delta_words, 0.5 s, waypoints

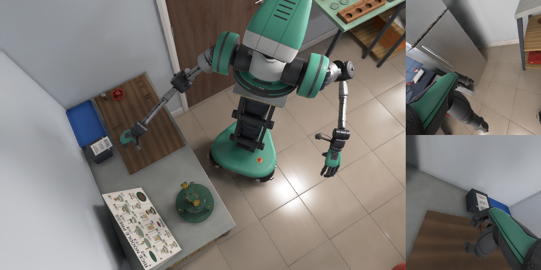R -497 1487 570, -1 100 1, -100 -1 -8, 42, tips 15 18 124, 24 75 125, 6 75 125, -10 40 66, -22 39 59. L 578 1490 436, 0 100 2, 18 -2 98, 96, tips 15 12 123, 21 -101 126, 4 -106 126, -13 -107 122, -28 -104 102. Base. Camera 1609, -5 92 39, 100 5 0

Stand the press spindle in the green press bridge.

R left 1 down 1 away 1 tipaway 0 open 1t500500500m500500500r500500500l501500499 L left 2 up 1 away 1 tipaway 0t500500500i500496499m500500500r500500500l500500500 B498431445
